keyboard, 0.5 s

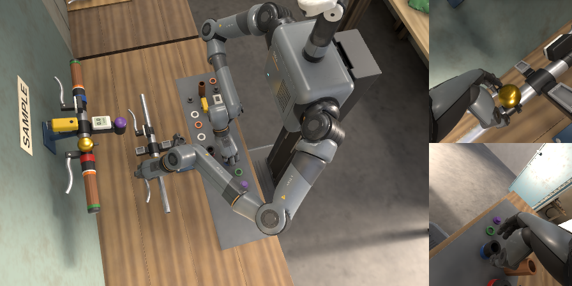R 103 1281 519, 0 100 0, 41 0 -91, 49, tips 17 14 124, 27 80 125, 6 79 125, -13 41 66. L -191 1180 407, -4 100 7, 99 3 15, 67, tips 12 -11 123, 28 -96 125, 6 -93 125, -14 -43 56. Base. Camera 2210, 3 91 41, 100 -3 0

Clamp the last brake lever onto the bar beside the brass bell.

R> f28 s1 x1 L> w2 z26 thumb 3 19 0 index 1 -10 -1 middle 0 -13 0 ring 0 3 6 B 0 0 0.1
